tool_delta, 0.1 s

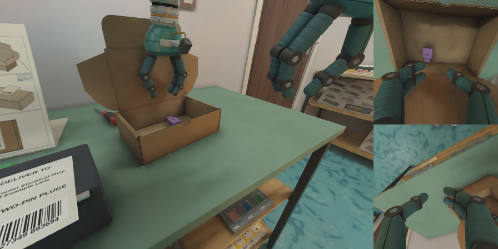R 171 53 225, -10 98 19, -99 -8 -13, 30, tips 0 -24 145, 12 23 146, -12 23 147. L -61 106 394, -10 99 10, -78 -1 -63, 41, tips 0 30 145, 12 -28 146, -12 -28 146. Base. Head -7 28. Camera 220, 0 47 88, 100 0 0

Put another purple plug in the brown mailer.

R500500500500500500501t500499500i500500500m500500499 L507545487498501494499t500500500i500500500m500500500 B500500500
